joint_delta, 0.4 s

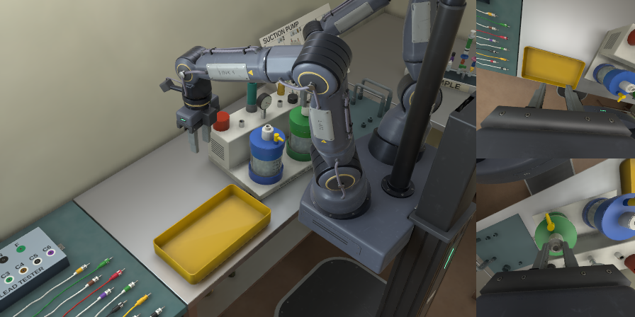R joints -33 22 -2 118 -21 53 -118, 344 -68 229, 0 0 -100, 29 96 0, 27. L joints 47 0 30 103 -20 73 -2, 350 377 324, -1 0 -100, 17 -99 0, 39. Torso joints 580. Base. Camera -383 999 1121, 52 -54 -66, -72 -70 0

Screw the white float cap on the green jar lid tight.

R499501500499500501503490 B500500500
